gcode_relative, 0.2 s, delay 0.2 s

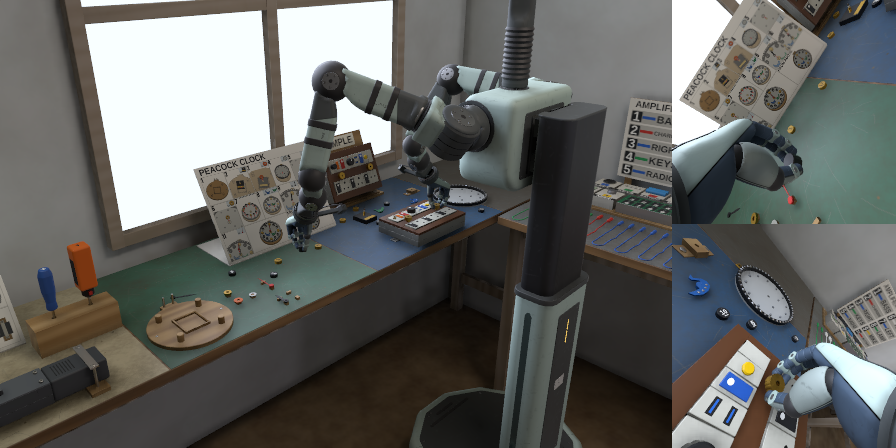R 408 -176 65, 1 1 -100, -19 -98 -1, 16, tips 12 24 104, 20 53 106, 5 53 105, -9 37 47. L 410 399 109, 0 0 -100, -98 19 0, 11, tips 13 -27 104, 20 -50 105, 5 -51 105, -8 -36 47. Base. Camera -725 1293 800, 68 -61 -40, -67 -74 -2

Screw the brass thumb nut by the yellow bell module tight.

T1 G91 G1 X0.5 Y0.1 Z0.1 A0.2 B-0.1 C-18.9 S0.6
T1 M100 (thumb) 0.4 3.7 -1.9
T1 M100 (index) -0.2 -2.7 -0.6
T1 M100 (middle) 0.2 -1.6 -0.3
T2 G91 G1 X0.0 Y0.0 Z0.0 A0.0 B0.0 C0.0 S0.0
